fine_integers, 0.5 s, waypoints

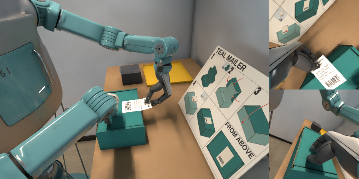R 357 81 104, -18 20 -96, -3 98 21, 22, tips 15 28 124, 21 66 125, 5 66 125. L 478 201 98, -68 -23 -69, -66 -22 72, 1, tips 15 -36 125, 21 -53 126, 4 -52 126. Base. Camera 603 -369 512, -26 82 -52, 96 25 -9
35689,8130,10435,778,-29484,-3137,2241,1525,2832,12438,2134,6595,12496,458,6550,12540,47788,20054,9768,19630,-14201,-5999,110,1520,-3643,12454,2104,-5326,12553,390,-5179,12607,0,0,0

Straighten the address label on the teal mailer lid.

35589,8150,9884,761,-29436,-3159,2521,1425,2540,12461,2142,6546,12520,456,6526,12461,47077,19754,12223,19899,-14285,-5820,0,1673,-5111,11840,2001,-4454,12116,441,-4704,12257,-25,-5,3
